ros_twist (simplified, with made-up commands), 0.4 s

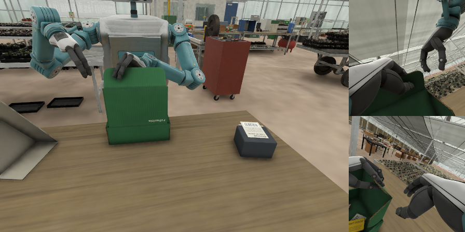R 575 -156 1112, 11 36 -93, 90 35 24, 44, tips 15 17 125, 21 76 126, 4 76 126. L 559 -58 1092, 71 -52 -47, -55 -1 -83, 0, tips 16 -41 124, 23 -53 126, 4 -52 126. Base. Camera 1201 30 1287, -86 16 -49, 17 99 3

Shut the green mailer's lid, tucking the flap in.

right_twist: {linear: {x: 0.017, y: 0.037, z: 0.051}, angular: {x: 0.27, y: 0.38, z: -0.49}}
right_gripper: {position: 0.044}
right_thumb: {thumb_x: 0.000, thumb_y: 0.000, thumb_z: 0.000}
right_index: {index_x: 0.000, index_y: 0.000, index_z: 0.000}
right_middle: {middle_x: 0.000, middle_y: 0.000, middle_z: 0.000}
left_twist: {linear: {x: -0.016, y: 0.000, z: -0.043}, angular: {x: -0.01, y: -0.67, z: 0.00}}
left_gripper: {position: 0.000}
left_thumb: {thumb_x: -0.004, thumb_y: 0.004, thumb_z: 0.001}
left_index: {index_x: 0.000, index_y: 0.000, index_z: 0.000}
left_middle: {middle_x: 0.001, middle_y: 0.003, middle_z: -0.003}
cmd_vel: {linear: {x: 0.000, y: 0.000}, angular: {z: 0.000}}
